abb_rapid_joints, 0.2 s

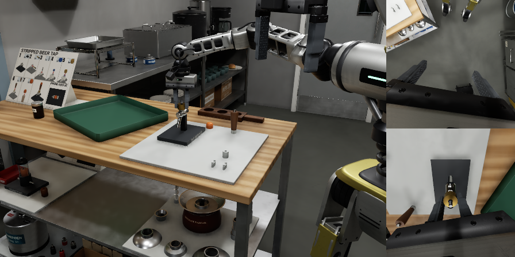R joints 36 100 -57 61 -72 76 -88, 247 -708 991, 0 0 -100, 76 -65 0, 30. L joints 140 8 -109 71 -40 98 -121, 404 8 1301, 0 0 -100, 0 100 0, 110. Torso joints 475. Base. Camera 811 452 1406, -43 -82 -37, -88 47 0
T_ROB_R: MoveAbsJ [36.4,99.9,-57.4,61.0,-72.5,76.2,-87.9], vmax, fine, tool0;
T_ROB_R: g_MoveTo 30.1;
T_ROB_L: MoveAbsJ [140.2,7.5,-108.9,71.0,-40.1,98.2,-121.4], vmax, fine, tool0;
T_ROB_L: g_MoveTo 110.0;
Set_torso [474.7];
Set_base [0.0,0.0,0.0];

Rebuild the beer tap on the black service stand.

T_ROB_R: MoveAbsJ [34.3,100.1,-56.2,61.1,-71.7,75.7,-59.8], vmax, fine, tool0;
T_ROB_R: g_MoveTo 20.2;
T_ROB_L: MoveAbsJ [140.2,7.4,-108.9,70.9,-40.1,98.2,-121.4], vmax, fine, tool0;
